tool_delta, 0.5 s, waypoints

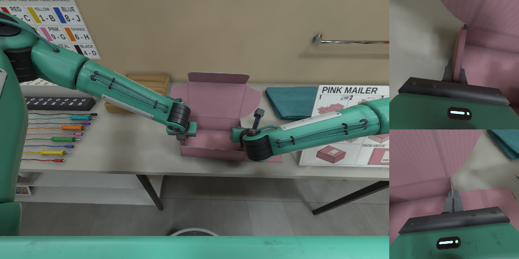R 198 453 422, 8 55 83, 100 0 -9, 2. L -44 487 417, 4 91 42, 100 0 -9, 10. Base. Head 0 47. Camera 510, 0 73 68, 100 0 0

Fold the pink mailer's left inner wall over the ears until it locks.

R497501502499498500498 L493500516499501501499 B500500500
